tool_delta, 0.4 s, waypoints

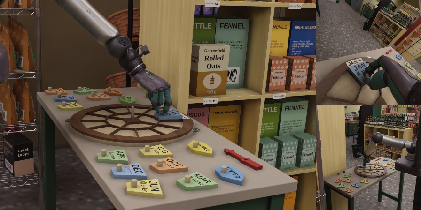R 28 392 1398, 16 98 9, 86 -10 -51, 4, tips 15 36 124, 25 53 126, 6 56 125, -11 43 56, -22 42 51. Base. Camera 437, 1 26 97, 100 -5 0

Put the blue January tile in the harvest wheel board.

R500500507507491500496t501510497i497491496m500494498r500500500l500500500 B500500500
